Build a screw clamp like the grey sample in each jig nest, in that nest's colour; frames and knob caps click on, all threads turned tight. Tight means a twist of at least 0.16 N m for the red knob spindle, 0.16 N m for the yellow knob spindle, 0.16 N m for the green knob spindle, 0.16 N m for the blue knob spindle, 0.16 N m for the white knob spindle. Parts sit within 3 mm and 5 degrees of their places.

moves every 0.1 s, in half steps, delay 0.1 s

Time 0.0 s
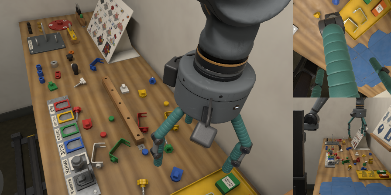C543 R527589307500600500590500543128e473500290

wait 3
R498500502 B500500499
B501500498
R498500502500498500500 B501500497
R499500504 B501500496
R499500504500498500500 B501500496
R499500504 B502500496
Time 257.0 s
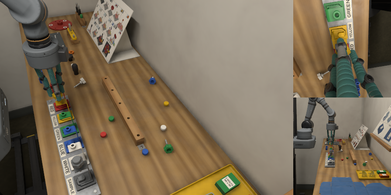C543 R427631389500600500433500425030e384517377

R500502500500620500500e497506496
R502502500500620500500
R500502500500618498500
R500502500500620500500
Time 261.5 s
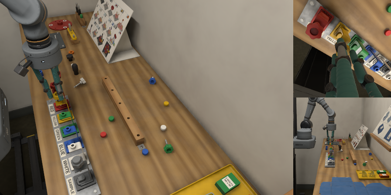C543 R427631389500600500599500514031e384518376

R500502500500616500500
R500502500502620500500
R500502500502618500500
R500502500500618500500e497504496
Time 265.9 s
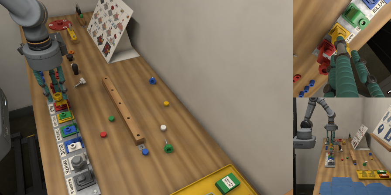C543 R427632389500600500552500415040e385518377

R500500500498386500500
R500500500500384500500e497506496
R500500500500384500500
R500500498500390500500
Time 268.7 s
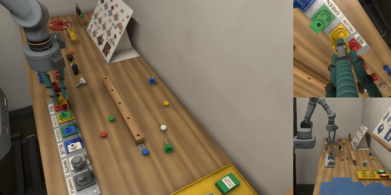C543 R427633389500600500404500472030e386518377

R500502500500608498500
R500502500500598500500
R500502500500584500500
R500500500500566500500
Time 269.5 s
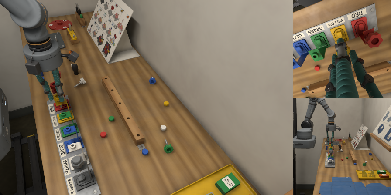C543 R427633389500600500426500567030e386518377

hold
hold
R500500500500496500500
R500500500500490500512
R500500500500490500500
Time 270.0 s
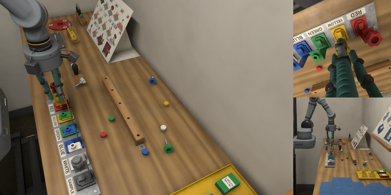C543 R427633389500600500425500566030e386518377

hold
hold
R500498500
R502480500500494500500
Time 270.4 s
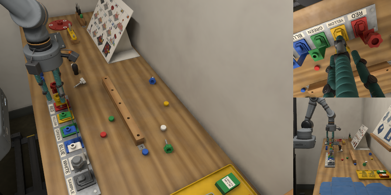C543 R427633389500600500423500564043e386518377

R508464497502484500508
R530468487508458501500
R555482477514432500500e535506488
R578494469518420497500e560516484
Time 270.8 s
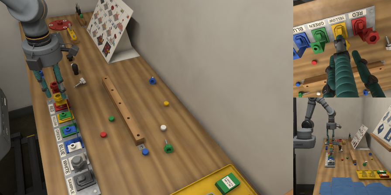C543 R429628388500600503414499551048e385517376

R587502464519416495500e580518483
R595504460521416491500
R599508460520418487500
R599510458518422485500
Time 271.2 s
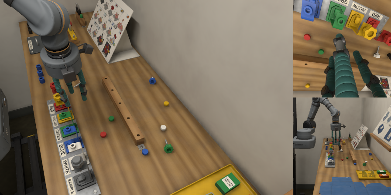C543 R450627380497598518401500485051e406522370

R597510458518424483500
R599512460519428481500
R601514459519432479500
R603514457519434477500
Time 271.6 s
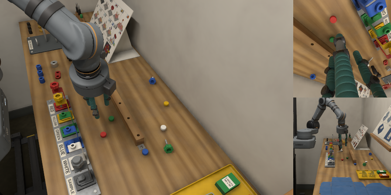C543 R472630371496595530424516437051e429530362

R603516457519436477500
R603520457517440477500
R603522457516442475500e595564448
R603524457516446475500
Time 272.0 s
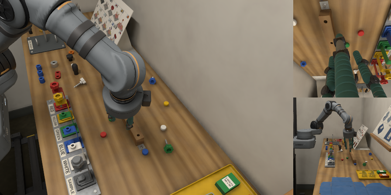C543 R494634361494592540464535413051e451543350

R603528457516450475500
R605534459514456475500
R601538461513464478500
R586544468507476483500
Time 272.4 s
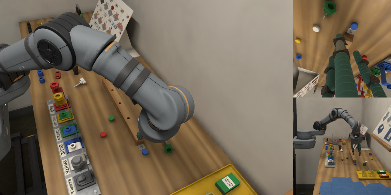C543 R513639353493588547499547412051e468554341

R569548477504488489500
R545544491
R523534502498504498500
R507518507
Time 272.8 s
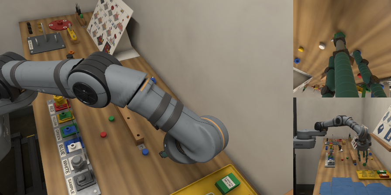C543 R528649347493586550513551415051e481567331

hold
hold
hold
R499508504
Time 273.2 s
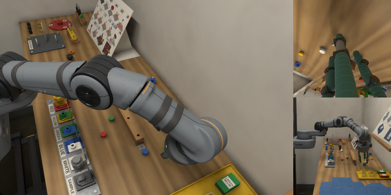C543 R529651348494587549512549414051e481569332

R498518511500500500491
R497530517
R499536520
R499534520
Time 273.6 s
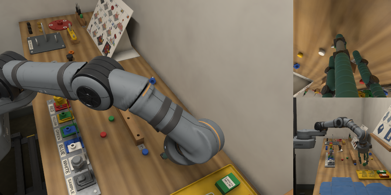C543 R529655350494587549512549414046e481570334

R498528514500502500500
R498518511
R499510506500500500460
R500504502500500500460
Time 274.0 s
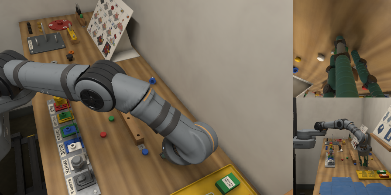C543 R528661353494587549511550414042e482574336

R500502500500500500460
hold
R500502498
hold
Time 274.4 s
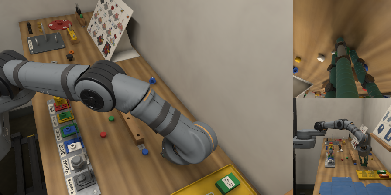C543 R528661354494587550511550414032e482574336

hold
hold
R500498498
R498480498496500501500
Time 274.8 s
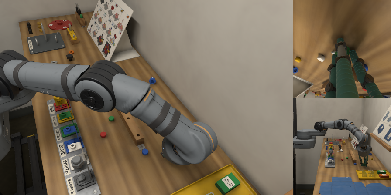C543 R528661354494587550511550414032e482574336

R494456501492502503500e490470516
R475434506479506509500e472444543
R455422509466508514500
R433422515458510517500
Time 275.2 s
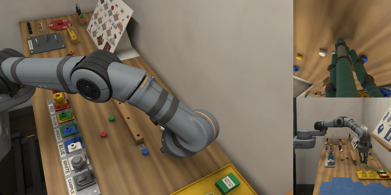C543 R525651354492591540506541409031e476562344

R420430517454514517500
R410438519452514518500
R404444520450514516500
R400452520450514514500
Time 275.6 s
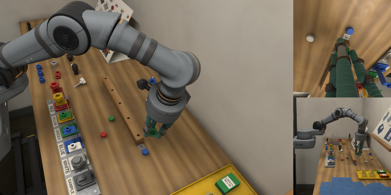C543 R510637357486598514495513401031e465550358

R398458520451514510500
R394460523451514508500
R392462523453514508500
R392466523452514506500e430486568
